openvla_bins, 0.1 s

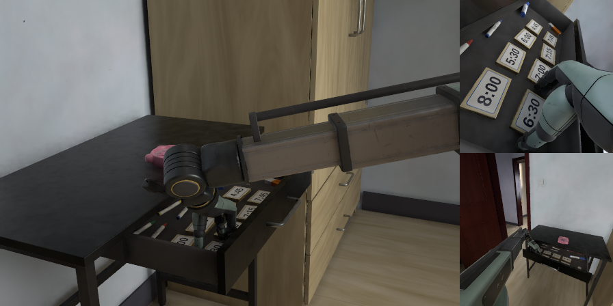R -34 187 988, 2 94 33, 47 -30 83, 84, tips 15 -3 124, 23 97 126, 6 96 126, -10 40 66. Camera 521, -2 -94 -33

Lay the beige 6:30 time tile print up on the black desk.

128 128 128 128 128 128 223 128 128 128 128 128 128 128 128 128 128 128 128
